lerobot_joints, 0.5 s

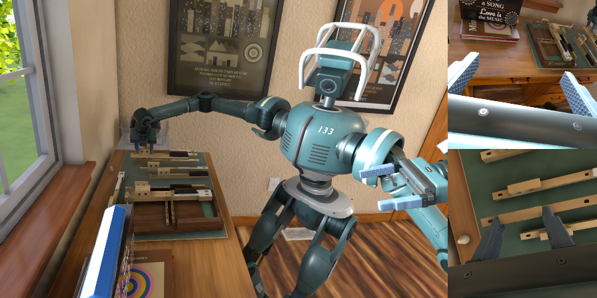R joints 90 75 -101 73 -109 92 120, 402 -632 100, -21 -37 -90, -86 50 -1, 51. L joints 1 52 58 137 -63 90 -2, 299 291 357, 59 -70 -41, -74 -67 9, 110. Torso joints 359. Base. Camera 919 441 631, -64 -67 -39, -75 65 11
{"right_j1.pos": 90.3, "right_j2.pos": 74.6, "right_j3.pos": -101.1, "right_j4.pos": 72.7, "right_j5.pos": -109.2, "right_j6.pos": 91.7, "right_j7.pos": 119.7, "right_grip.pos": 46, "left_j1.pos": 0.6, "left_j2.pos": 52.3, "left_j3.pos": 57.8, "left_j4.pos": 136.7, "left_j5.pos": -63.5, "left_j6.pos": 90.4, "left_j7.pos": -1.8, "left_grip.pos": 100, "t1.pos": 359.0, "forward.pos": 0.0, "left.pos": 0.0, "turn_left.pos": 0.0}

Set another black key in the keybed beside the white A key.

{"right_j1.pos": 97.7, "right_j2.pos": 65.9, "right_j3.pos": -102.1, "right_j4.pos": 77.8, "right_j5.pos": -105.7, "right_j6.pos": 102.4, "right_j7.pos": 129.7, "right_grip.pos": 36, "left_j1.pos": 0.9, "left_j2.pos": 52.8, "left_j3.pos": 57.8, "left_j4.pos": 136.5, "left_j5.pos": -63.2, "left_j6.pos": 90.3, "left_j7.pos": -1.5, "left_grip.pos": 100, "t1.pos": 356.6, "forward.pos": -0.1, "left.pos": -0.1, "turn_left.pos": 0.0}
